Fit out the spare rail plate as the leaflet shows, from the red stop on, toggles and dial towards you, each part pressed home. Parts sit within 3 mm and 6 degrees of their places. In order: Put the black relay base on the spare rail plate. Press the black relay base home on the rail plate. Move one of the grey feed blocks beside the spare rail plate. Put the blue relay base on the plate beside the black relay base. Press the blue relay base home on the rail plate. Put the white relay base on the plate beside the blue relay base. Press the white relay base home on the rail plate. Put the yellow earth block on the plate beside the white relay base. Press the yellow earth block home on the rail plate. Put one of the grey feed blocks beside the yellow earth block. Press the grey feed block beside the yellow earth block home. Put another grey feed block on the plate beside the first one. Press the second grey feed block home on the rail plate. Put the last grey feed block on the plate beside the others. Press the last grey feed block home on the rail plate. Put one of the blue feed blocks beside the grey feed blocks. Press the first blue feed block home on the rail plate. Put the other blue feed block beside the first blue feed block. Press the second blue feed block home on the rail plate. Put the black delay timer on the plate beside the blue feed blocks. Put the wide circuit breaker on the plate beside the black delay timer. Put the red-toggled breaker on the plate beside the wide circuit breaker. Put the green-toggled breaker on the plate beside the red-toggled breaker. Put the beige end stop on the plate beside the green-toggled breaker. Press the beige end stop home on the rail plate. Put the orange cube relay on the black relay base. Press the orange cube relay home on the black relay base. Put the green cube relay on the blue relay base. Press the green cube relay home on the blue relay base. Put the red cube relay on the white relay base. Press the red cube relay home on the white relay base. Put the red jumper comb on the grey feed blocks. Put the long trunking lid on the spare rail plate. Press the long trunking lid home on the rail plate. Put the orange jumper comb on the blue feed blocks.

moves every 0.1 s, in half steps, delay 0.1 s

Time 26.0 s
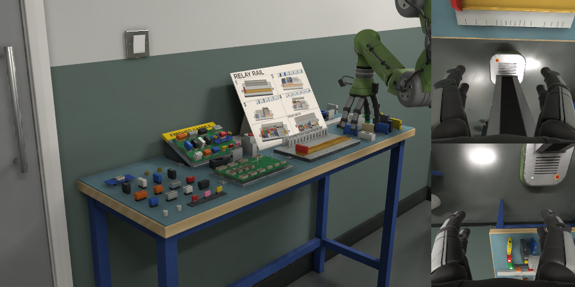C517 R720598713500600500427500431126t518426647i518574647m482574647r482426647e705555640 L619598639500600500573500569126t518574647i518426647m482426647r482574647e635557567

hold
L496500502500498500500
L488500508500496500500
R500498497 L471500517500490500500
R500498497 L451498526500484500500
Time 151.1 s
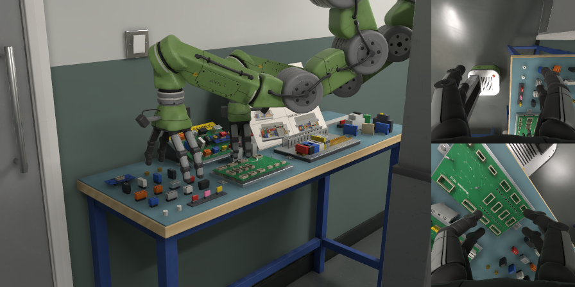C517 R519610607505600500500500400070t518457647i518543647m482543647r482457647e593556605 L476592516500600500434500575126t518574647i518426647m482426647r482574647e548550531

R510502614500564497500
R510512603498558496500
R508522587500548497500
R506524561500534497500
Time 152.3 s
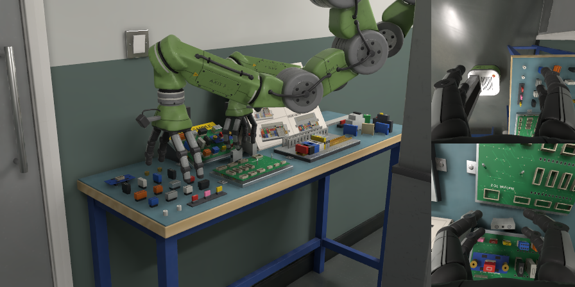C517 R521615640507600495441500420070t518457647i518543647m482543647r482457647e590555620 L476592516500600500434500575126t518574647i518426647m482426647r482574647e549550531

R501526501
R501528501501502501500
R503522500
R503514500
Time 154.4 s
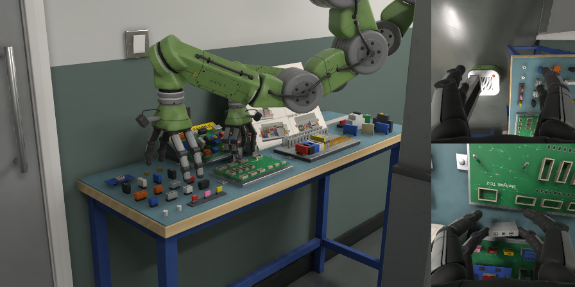C517 R520623640507600495438500421070t518457647i518543647m482533647r482468646e590556620 L476592516500600500434500575126t518574647i518426647m482426647r482574647e549550531

R503470500
R509444503500496500500
R519426507500492500500
R542424517500480500500
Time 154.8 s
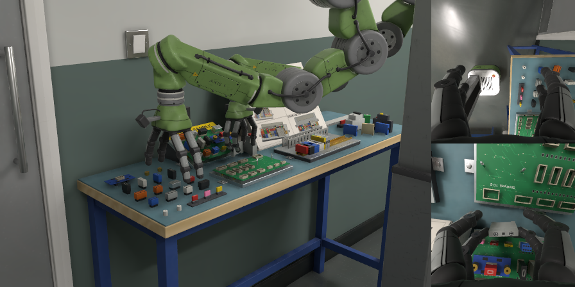C517 R521615640507600495440500420070t518457647i518543647m482533647r482468646e591555620 L476592516500600500434500575126t518574647i518426647m482426647r482574647e549550531

R566438526499470499500
R589462537499458499500
R606482545500448497500
R616496549500442497500
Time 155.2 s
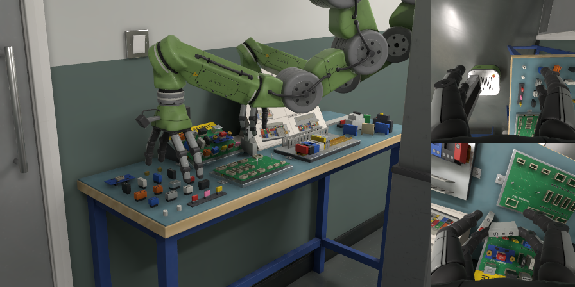C517 R535604646507600497460500408070t518457647i518543647m482533647r482468646e599556620 L476592516500600500434500575126t518574647i518426647m482426647r482574647e549550531

R619498549500442497500
R617500548501442499500
R616500549501442499500
R617500550500442497500
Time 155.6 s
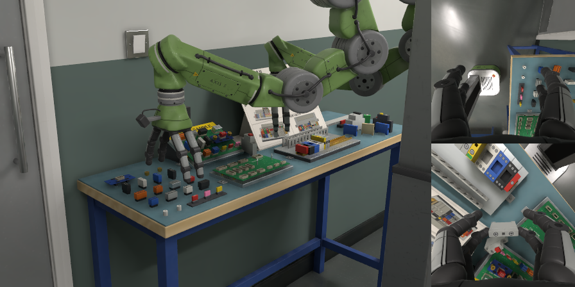C517 R558604656508600500499500400070t518457647i518543647m482533647r482468646e616559618 L476592516500600500434500575126t518574647i518426647m482426647r482574647e548550531

R617500550500442497500
R619502549501442499500
R617502548501444499500
R610500546501446499500
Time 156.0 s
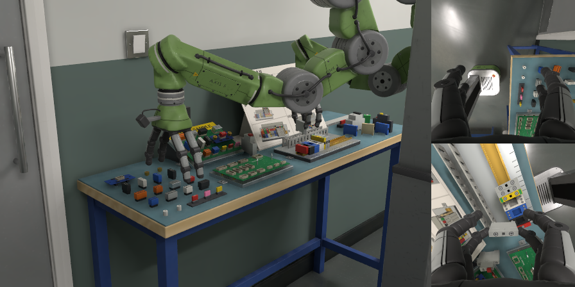C517 R581604666507600503539500408070t518457647i518543647m482533647r482468646e630558613 L476592516500600500434500575126t518574647i518426647m482426647r482574647e548550531

R599502541500452497500
R576512530500464497500
R550526520501476499500
R526540511501486499500
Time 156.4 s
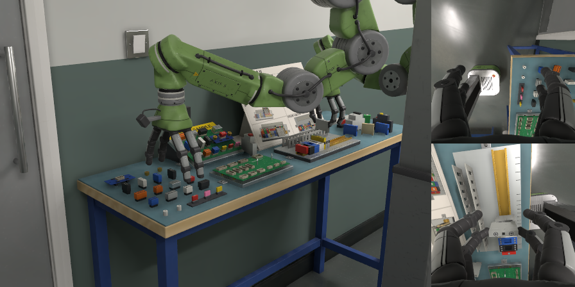C517 R599605674506600505564500423070t518457647i518543647m482533647r482468646e637558608 L476592516500600500434500575126t518574647i518426647m482426647r482574647e548550531

R511548503
R504542501
R503528500
hold
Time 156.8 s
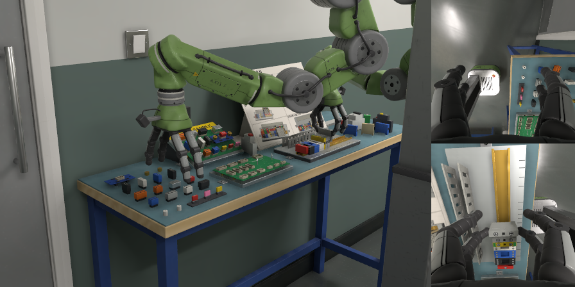C517 R601614675507600505568499426070t518457647i518543647m482533647r482468646e638560607 L476592516500600500434500575126t518574647i518426647m482426647r482574647e548550531

R501502499
hold
hold
R500504497503500500500
R498508493
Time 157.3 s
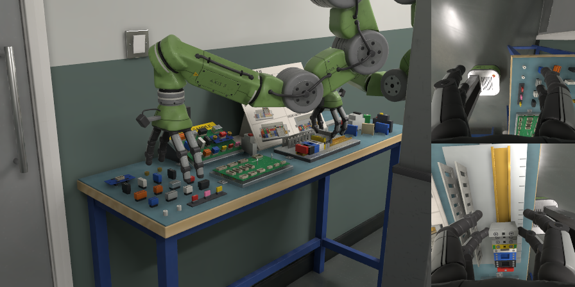C517 R601615675507600506567500426070t518457647i518543647m482533647r482468646e638561607 L476592516500600500434500575126t518574647i518426647m482426647r482574647e548550531

R498510493
R500508497
R501506499
R503506500
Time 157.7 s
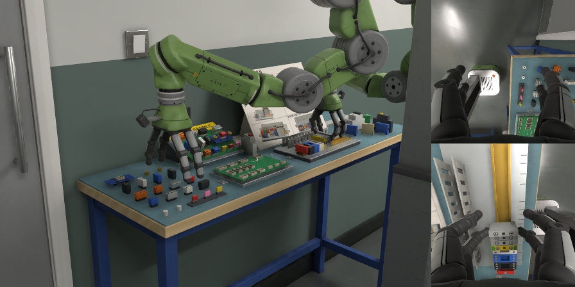C517 R600617674507600507567500426070t518457647i518543647m482533647r482468646e638562606 L476592516500600500434500575126t518574647i518426647m482426647r482574647e548550531

R503504500
R503504500
hold
hold
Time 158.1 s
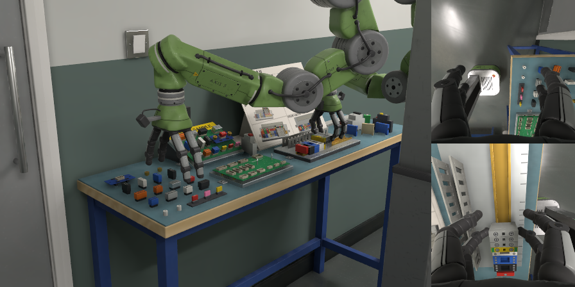C517 R600618674507600507567500426070t518457647i518543647m482533647r482468646e638562606 L476592516500600500434500575126t518574647i518426647m482426647r482574647e548550531

Rm500509500r500489500
Rm500514500r500486500
Rm500515500r500485500
Rm500508500r500491500
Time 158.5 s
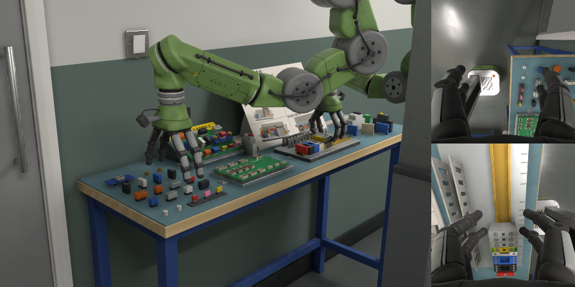C517 R600618674507600507567500426070t518457647i518543647m482542647r482458647e638562606 L476592516500600500434500575126t518574647i518426647m482426647r482574647e548550531

Rm500500499r500499500
Rm500497500r500504500
Rm500497500
hold
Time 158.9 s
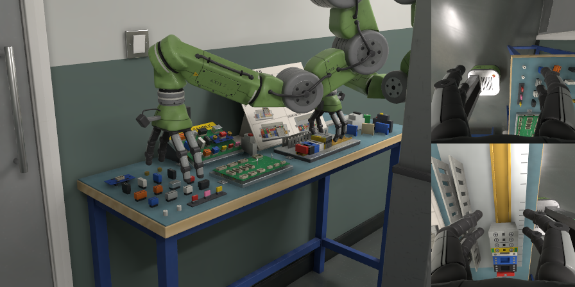C517 R600618674507600507567500426070t518457647i518543647m482544647r482455647e638562606 L476592516500600500434500575126t518574647i518426647m482426647r482574647e548550531

hold
R501472499t500505500i500495500m500495500r500505500
R501450499t500511500i500489500m500489500r500511500
R501458499t500512500i500488500m500488500r500512500
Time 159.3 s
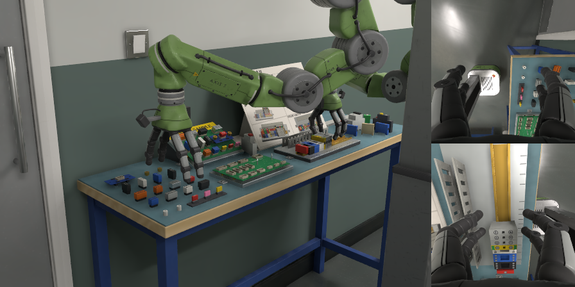C517 R600615674507600507567501426065t518459647i518541647m482541647r482459647e638562606 L476592516500600500434500575126t518574647i518426647m482426647r482574647e548550531

Rt500512500i500488500m500488500r500512500
R503498500t500512500i500487500m500488500r500512500
Rt500504499i500494499m500495499r500505499
R501500499500498500500t500512496i500482495m500482495r500518495
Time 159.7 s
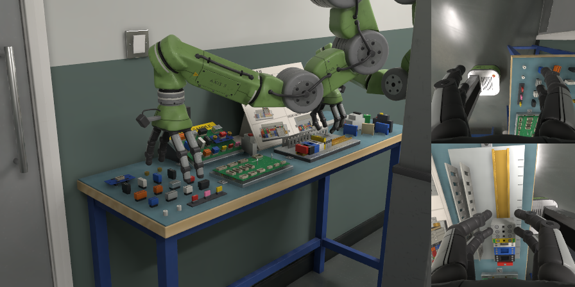C517 R600611674507600507567500426034t518475647i518526647m482526647r482474647e638560606 L476592516500600500434500575126t518574647i518426647m482426647r482574647e548550531

R501500499t500503500i500497500m500496500r500504500
R501500499t500506499i500491498m500491498r500508498
Rt500514495i500480492m500481493r500519493
R501502499t500498501i500504501m500504501r500497501
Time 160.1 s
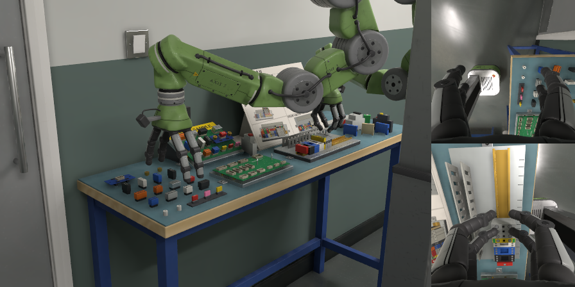C517 R600611674507600507568500427017t518482645i518516645m482516644r482484644e638560606 L476592516500600500434500575126t518574647i518426647m482426647r482574647e548550531

hold
R501500499497498500500m500513505r500487505
hold
R503504500500500500500
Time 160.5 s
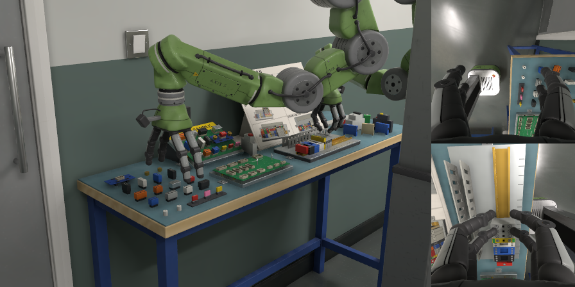C517 R600612674507600506569500427025t518479646i518520646m482521646r482480646e638560606 L476592516500600500434500575126t518574647i518426647m482426647r482574647e548550531

R503508500
R501512499
R501516499
R503518497
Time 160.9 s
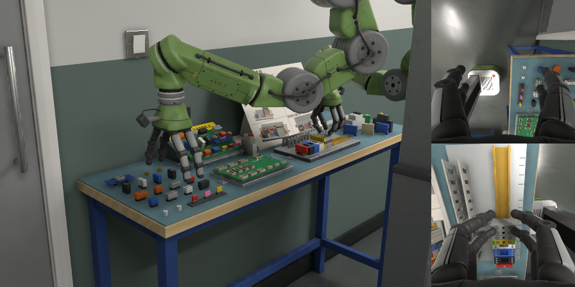C517 R600613674507600506568500427027t518479647i518521646m482522647r482479647e638561606 L476592516500600500434500575126t518574647i518426647m482426647r482574647e548550531

R504524498
R504530498
R504534498r500498501
hold
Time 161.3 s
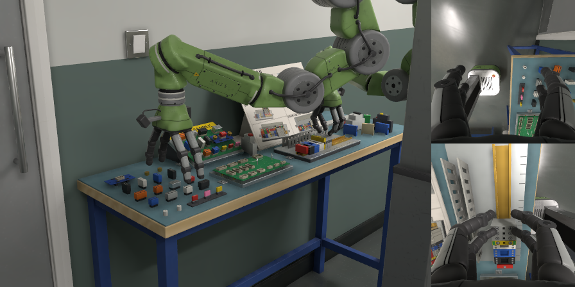C517 R600614674506600506568501427027t518479647i518521646m482523645r482480645e638561606 L476592515500600500434500575126t518574647i518426647m482426647r482574647e548550531

hold
hold
R503514497t500493500i500507500m500506503r500490502
R504496501t500487500i500513500m500513503r500482502
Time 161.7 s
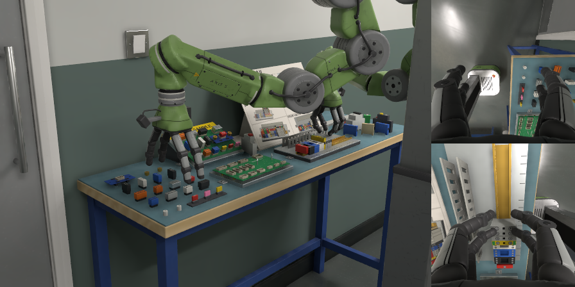C517 R600614674505600506569501427027t518478647i518521646m482522645r482479645e638561607 L476592515500600500434500575126t518574647i518426647m482426647r482574647e548550531

R509486511500498497500t500483500i500517500m500523502r500474501
R519480524t500484500i500516500m500529501r500470500
R534484543500496503500t500490500i500511500m500513499r500489499
R550492564499494504500m500502499r500501500
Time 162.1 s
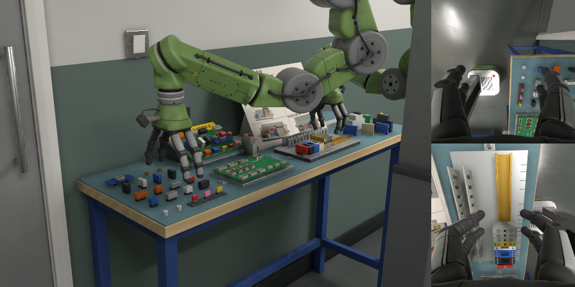C517 R602612677506600505569499428065t518459647i518540646m482546648r482451647e637560607 L476592516500600500434500575126t518574647i518426647m482426647r482574647e548550531

R565496586497490503500r500506500
R572498598497490503500
R575502604496488504500
R575504604496488504500m500499500r500501500
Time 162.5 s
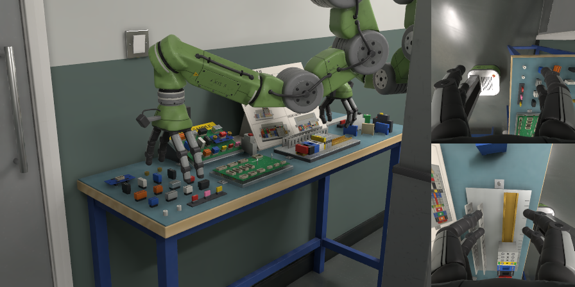C517 R615611695503600503574500433070t518457647i518543646m482544647r482456647e635559618 L476592516500600500434500575126t518574647i518426647m482426647r482574647e548550531

R569512593497490503500
R560518579500492503500
R544518555500494503500
R526512533
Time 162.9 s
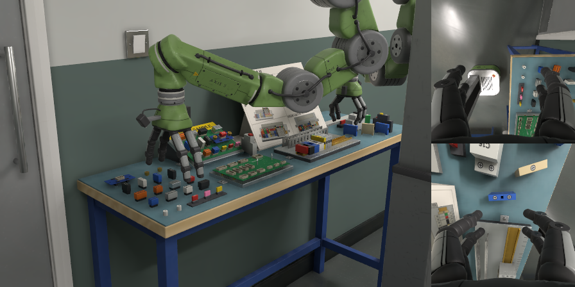C517 R628614713500600500578500438071t518457647i518543646m482544647r482456647e636555635 L476591516500600500434500575126t518574647i518426647m482426647r482574647e548550531

R512508514
hold
hold
hold
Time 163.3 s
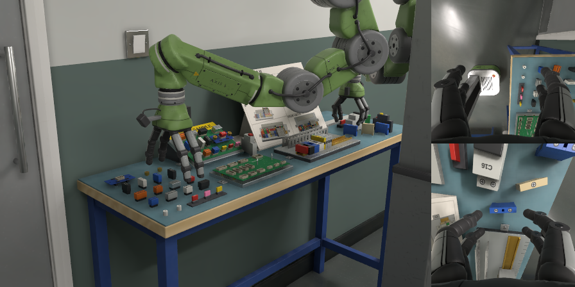C517 R630615716499600500579500438071t518457647i518543646m482544647r482456647e637555639 L476591516500600500434500575126t518574647i518426647m482426647r482574647e548550531

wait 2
R500500497
hold
R500500497
hold
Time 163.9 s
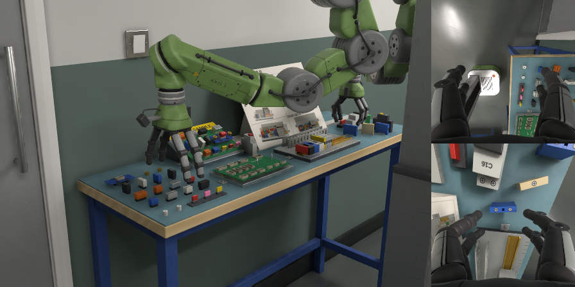C517 R630616716500600500579500439071t518457647i518543646m482544647r482456647e637555639 L476591516500600500434500575126t518574647i518426647m482426647r482574647e548550531

hold
R501510499499498499500
R501522499
R501528499
R501528499
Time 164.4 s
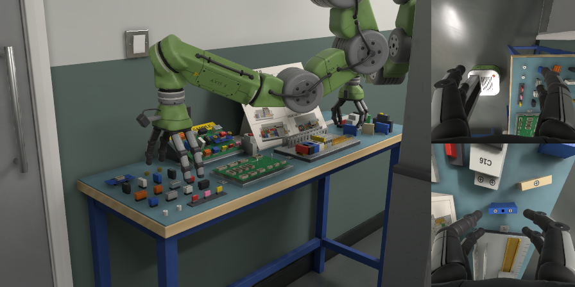C517 R630619716500600499579499439071t518457647i518543646m482544647r482456647e637555639 L476592516500600500434500575126t518574647i518426647m482426647r482574647e548550531

R501522499
R501516499
hold
hold
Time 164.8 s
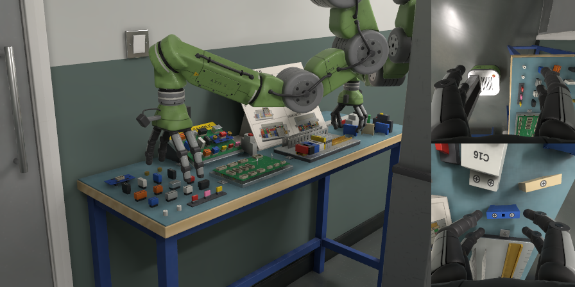C517 R630623716500600499579499439071t518457647i518543646m482544647r482456647e637557639 L476591516500600500434500575126t518574647i518426647m482426647r482574647e548550531

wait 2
Rt500509500i500491500
Rt500512500i500488500
hold
Rt500505500
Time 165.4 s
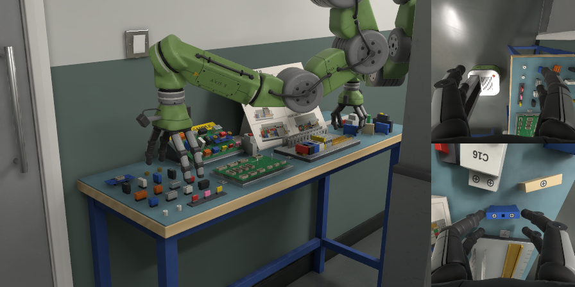C517 R630623716500600499579500439057t518464647i518537646m482544647r482456647e637557639 L476592516500600500434500575126t518574647i518426647m482426647r482574647e548550531

Rt500504500i500495500
Rt500506499i500493500
Rt500507499i500490500
Rt500508498i500488499
Rt500509498i500486498
Rt500510497i500486497
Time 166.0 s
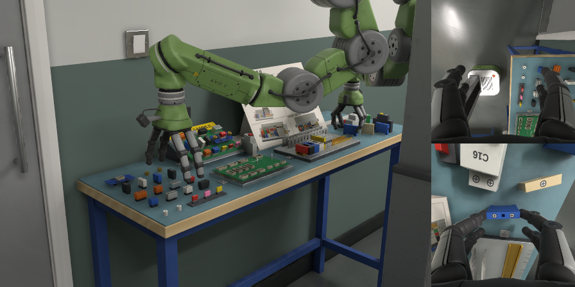C517 R630623716500600499579499439049t518468647i518533648m482544647r482456647e637557639 L476592516500600500434500575126t518574647i518426647m482426647r482574647e548550531

hold
hold
R494486489
R485470475500502500500
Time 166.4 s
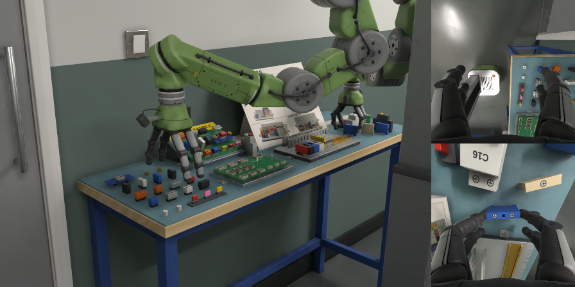C517 R630623716500600499579499439049t518468646i518533647m482544647r482456647e637557639 L476592516500600500434500575126t518574647i518426647m482426647r482574647e548550531

R468452453500504500500
R451444432500506500500
R438456414500508500500
R429476403500510500500
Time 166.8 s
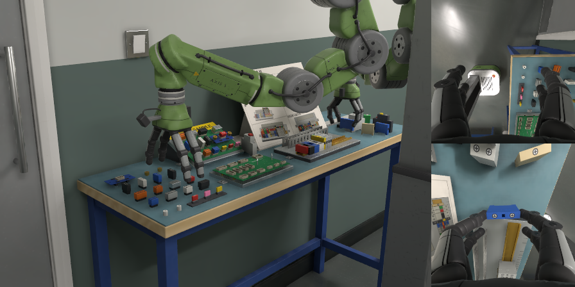C517 R622613705501600500577500437049t518468646i518533647m482544647r482456647e635557631 L476591516500600500434500575126t518574647i518426647m482426647r482574647e548550531

R426492397497512500500
R425498399497510500500
R428502402499510501500e510504437
R434502407499510501500e513502446
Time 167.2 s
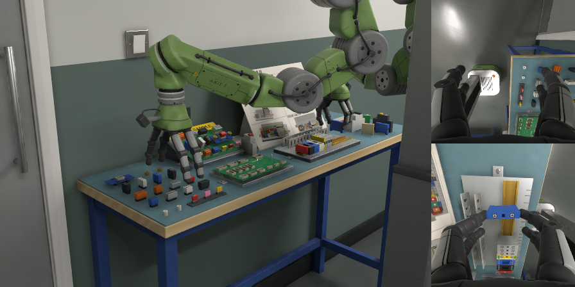C517 R607612685501600500573499431049t518468646i518533647m482544647r482456647e635559616 L476592516500600500434500575126t518574647i518426647m482426647r482574647e548550531

R447506425499508501500e512504461
R462514445e508506477
R479520469499502501500
R491520486
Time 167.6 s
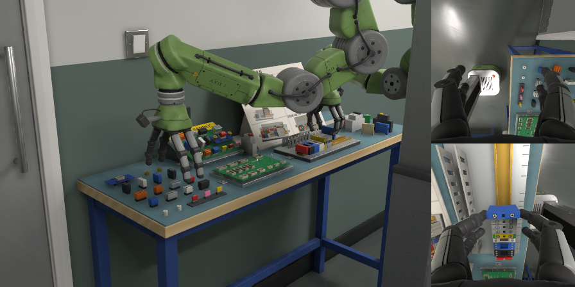C517 R597613671501600500569500428049t518468646i518533647m482544647r482456647e637560607 L476592516500600500434500575126t518574647i518426647m482426647r482574647e548550531

hold
R501504499
hold
hold
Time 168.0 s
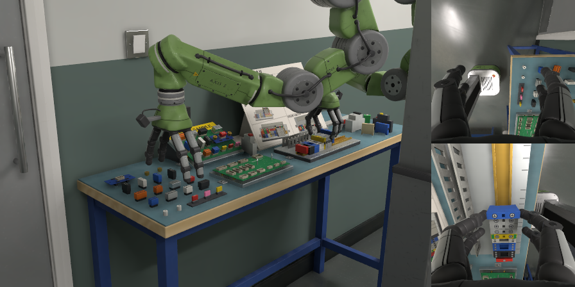C517 R596616670501600500569499428049t518468646i518533647m482544647r482456647e638561606 L476592516500600500434500575126t518574647i518426647m482426647r482574647e548550531

hold
R500504497499502499500
R498508496497502497500
R498510496
R501508499
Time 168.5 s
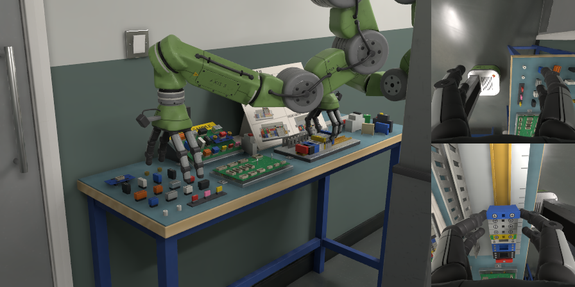C517 R596617670502600499568498427049t518468646i518533647m482544647r482456647e638561607 L476592516500600500434500575126t518574647i518426647m482426647r482574647e548550531

R501506499
R501504499
R503504500
R503504500
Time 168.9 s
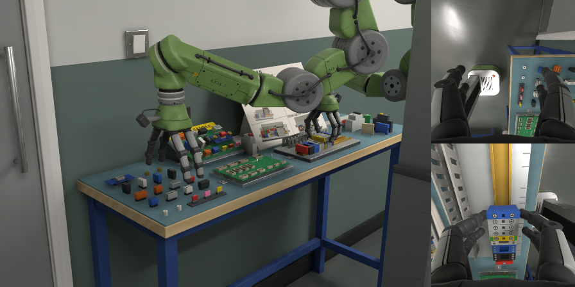C517 R596618670502600499568498427049t518468646i518533647m482544647r482456647e637561607 L476592516500600500434500575126t518574647i518426647m482426647r482574647e548550531

hold
hold
Rt500485500i500513500
Rt500478499i500514500
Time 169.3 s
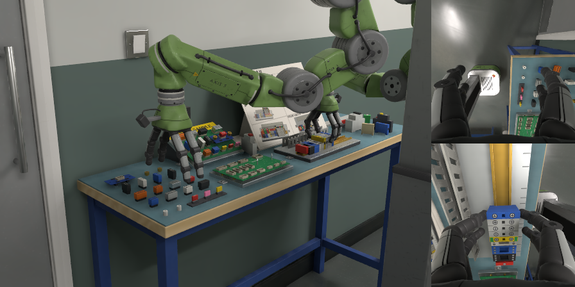C517 R596619670502600499568498427050t518468646i518533647m482544647r482456647e637561607 L476592516500600500434500575126t518574647i518426647m482426647r482574647e548550531

Rt500476499i500516500
Rt500494500i500506500
Rt500507501i500498499
Rt500511501i500495499
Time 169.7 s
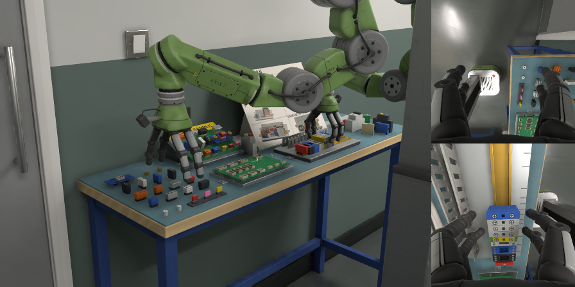C517 R596619670502600499568498427084t518448646i518547648m482544647r482456647e637561607 L476592516500600500434500575126t518574647i518426647m482426647r482574647e548550531

hold
hold
hold
Rt500501500
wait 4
R503500500
